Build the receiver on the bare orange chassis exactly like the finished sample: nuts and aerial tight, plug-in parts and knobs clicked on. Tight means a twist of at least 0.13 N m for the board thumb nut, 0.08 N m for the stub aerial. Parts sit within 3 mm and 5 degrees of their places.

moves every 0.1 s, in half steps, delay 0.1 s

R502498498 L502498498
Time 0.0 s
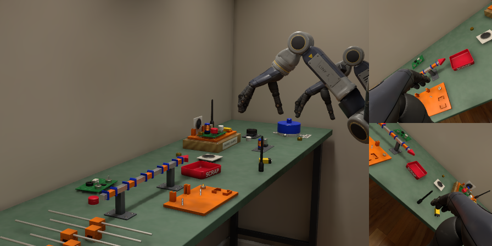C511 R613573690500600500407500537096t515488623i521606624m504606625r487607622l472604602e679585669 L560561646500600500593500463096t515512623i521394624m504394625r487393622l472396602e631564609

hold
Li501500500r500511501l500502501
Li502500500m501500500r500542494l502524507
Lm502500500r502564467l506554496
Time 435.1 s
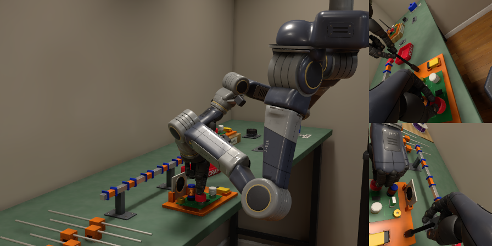C511 R515595647500600501405500469000t506540624i524553625m507545571r490541564l479540557e598567702 L513613605500600501470501404000t515462624i516443625m507456574r490459566l478461560e547594529

Rt515509498i496490497
Ri497491497
Rt515511496i499491496
Rt514514495i499489495
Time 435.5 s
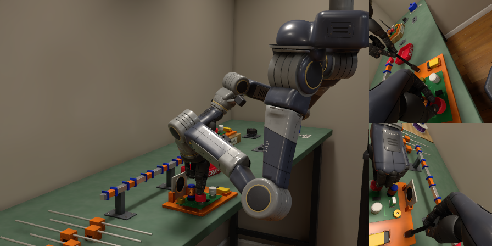C511 R515594647500600500405500469000t509539625i520553626m507545571r490541564l479540557e598567702 L513613605500600501470501404000t515462624i516444625m507456574r490459566l478461560e547594529

Rt512516494i499487494
Ri500485494
Rt511518493i500484493
hold
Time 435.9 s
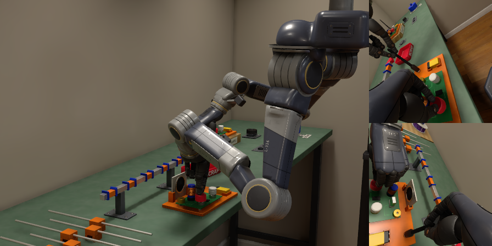C511 R515595647500600500405500469000t511539625i519554626m507545571r490541564l479540557e598567702 L513613605500600501470501404000t515462624i516444625m507456574r490459566l478461560e547594529

Ri500483493 Lt501505502
Rt505498500i499503500
Rt504496500i499506500
Rt503495500 Li498487503
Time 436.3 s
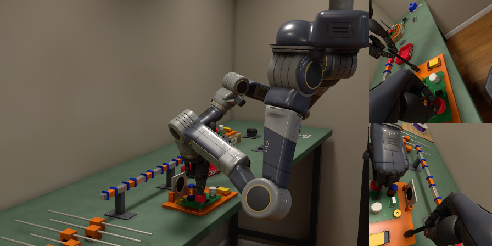C511 R515595647500600500405500469000t513536625i516556626m507545571r490541564l479540557e598567702 L513612605500600501470501404000t515462624i516443625m507456574r490459566l478461560e547594529

Rt499497500i502504500
Rt494500500i507500500 Lt500506502
Rt490504500i509497500 Li498487503
Rt491506500i508495500
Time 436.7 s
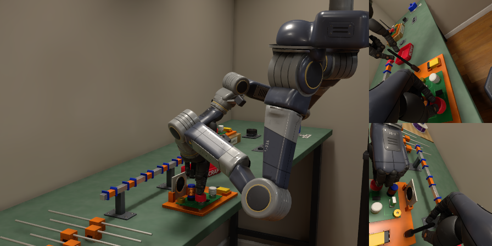C511 R515595647500600500405500469004t511533625i520560626m507545571r490541564l479540557e598567702 L513612605500600501470501404000t515462625i516444626m507456574r490459566l478461560e547594529

Rt498508499i503493499
Rt507512498i497489497
Rt513515497i494484495 Li498485502
Rt515509498i495489497
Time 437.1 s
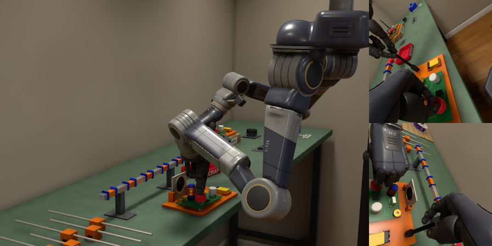C511 R515595647500600501405500469000t507541624i524551625m507545571r490541564l479540557e598567702 L513612605500600501470501404000t515462625i516445626m507456574r490459566l478461560e547594529

Rt514509498i497491497 Li498484501
Rt514510497 Lt500507501i498484501
Rt513512496i499491496 Li498484500
Rt512514495i499489495 Lt500508501
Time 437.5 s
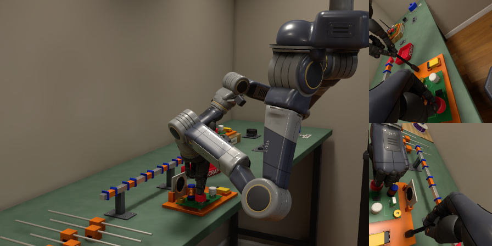C511 R515594647500600500405500469000t510540625i521552626m507545571r490541564l479540557e598567702 L513612605500600501470501404000t515461624i516445627m507456574r490459566l478461560e547594529

Rt512515494i499487494 Li498482499
Rt511516493i499486493 Li498485500
Rt511517493i499485493 Li501507500
Li502514500
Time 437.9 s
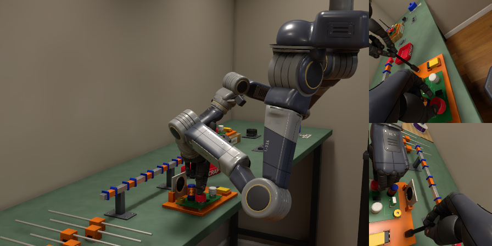C511 R515595647500600500405500469000t510539624i520553625m507545571r490541564l479540557e598567702 L513613605500600500470500404006t515463624i514428626m507456574r490459566l478461560e547594529

Rt505499500i497503500 Lt501506502i502514500
Rt505497500i497506500
Rt505495500i498507500 Li500505499
Rt501497500i501504500 Lt501505502i500505499
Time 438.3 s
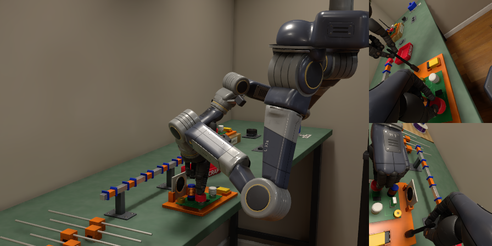C511 R515595647500600500405500469000t514536625i516557626m507545571r490541564l479540557e598567702 L513613605499600500470500404000t515463624i516440626m507456574r490459566l478461560e547594529

Rt495499500i505502500 Li500505499
Rt491502500i508498500 Lt502503502
Rt490505500i508495500 Li501505498
Rt495506500i505494500 Li501506498
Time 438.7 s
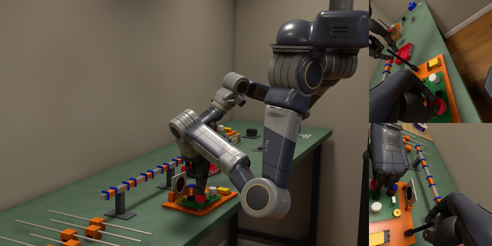C511 R515595648500600500405500469003t509534625i522559626m507545571r490541564l479540557e598567702 L513612605499600500470500404000t515464624i516442626m507456574r490459566l478461560e547593529

Rt503510499i499491498 Lt502503501
Rt511514498i495486496 Li501506498
Rt514515496i495484494 Lt502502501
Rt514509498i496490497
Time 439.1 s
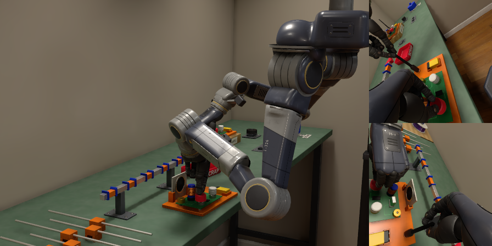C511 R515595648500600500405500469000t508542625i523552625m507545571r490541564l479540557e598567702 L513612605499600500470500405000t515464625i516443626m507456574r490459566l478461560e547593529

hold
Rt513510496i496489495 Lt502501501
Rt513513495 Lt502502501i499498501
Rt513515494i499487494 Li499496501
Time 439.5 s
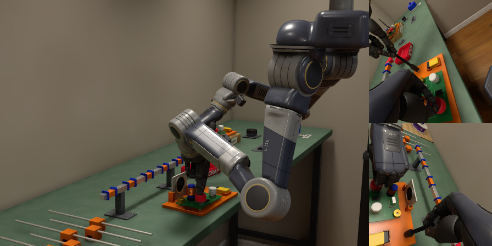C511 R515595647500600500405500469000t509539625i520553626m507545571r490541564l479540557e598567702 L513612605499600500470500404000t515462624i517448624m507456574r490459566l478461560e547593529

Rt513517494i500486494 Lt502504501
Rt512518493
Ri500485493 Li500498501
Rt512518493
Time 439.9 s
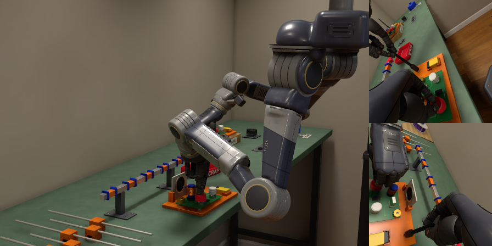C511 R515595647500600500405500469000t509539624i520553626m507545571r490541564l479540557e598567702 L513613605499600500470500404000t515462624i516445625m507456574r490459566l478461560e547593529

Rt507513495i499488495 Li499497501
Rt507503499i498499499 Lt501504501i499496501
Rt507494500i497507500
Ri497507501 Lt501505501i499495501
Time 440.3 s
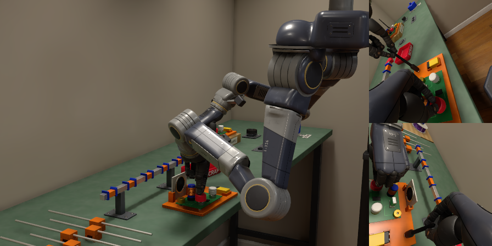C511 R515595647500600500405500469000t511537624i517556626m507545571r490541564l479540557e598567702 L513613605500600500470500404000t515462624i516446625m507456574r490459566l478461560e547593529

Rt504496500
Ri500503500 Li499494502
hold
Ri500500501
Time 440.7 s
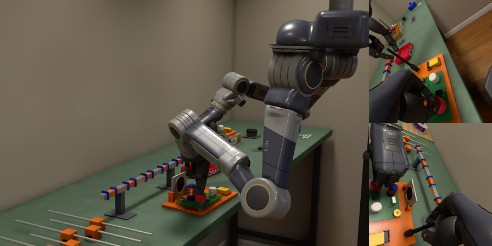C511 R515595648500600500405500469005t515533624i516560626m507545571r490541564l479540557e598567702 L513613605500600501470500404000t515463624i516446625m507456574r490459566l478461560e547594529

Ri499500500m500499501r500500501l500500501 Lt501504502i499493502
Rm500500502r500500502l500500502 Li499492502
Ri499502499 Li498491502
Rt500504500i501493499m500499502r500499502l500499502
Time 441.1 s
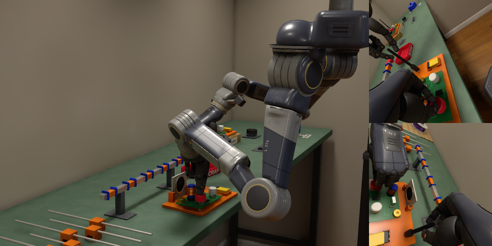C511 R515595647500600500405500469005t515533624i515560626m507545573r490541565l478540558e598567702 L513613605500600501470500404000t515462624i516446625m507456574r490459566l478461560e547593529

Ri501494500
Rt500504500 Li498491503
Rt500504500i500499500
Rt500505499i501493498r500500499
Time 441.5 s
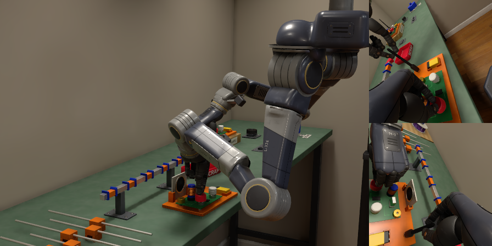C511 R515595647500600500405500469000t515536625i516556626m507543574r490540566l478539560e598567702 L513612605500600501470501404000t515462624i516447626m507456574r490459566l478461560e547593529

Rt501511496i502487495m500500497r500500497l501500498 Li498488502
Rt502516494i504481492
Rm500500497r500500497l501501497 Li498487502
Rt502516494i502482493m500500497r500500497l501500497 Lt501506502i498487502
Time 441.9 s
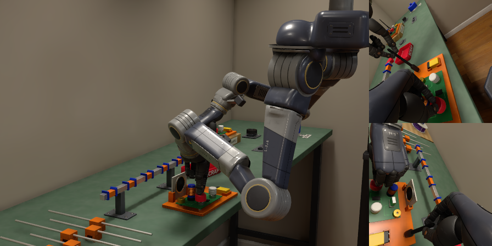C511 R515595647500600500405500469000t514538624i523549624m507543571r491540564l479539557e598567702 L513613605500600501470501404000t515462624i516446625m507456574r490459566l478461560e547594529

Rt502514495i496490495m500500497
Rt503514495i497496498m500500497r500500497l500500498
Rm500500497r499500497l500500498 Li498489502
Ri500493497m500500497l500500498
